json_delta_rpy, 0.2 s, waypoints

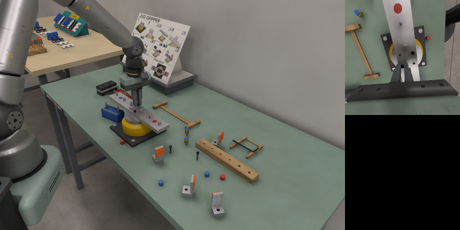R 384 -309 918, 0 0 -100, -58 81 0, 8. Base. Camera -528 -466 1433, 85 2 -53, 2 -100 0

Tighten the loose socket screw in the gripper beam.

{"arm": {"position": {"x": 0.0, "y": 0.0, "z": -1.0}, "rotation": {"roll": 0.0, "pitch": 0.0, "yaw": -29.5}, "grip": 0.00}}
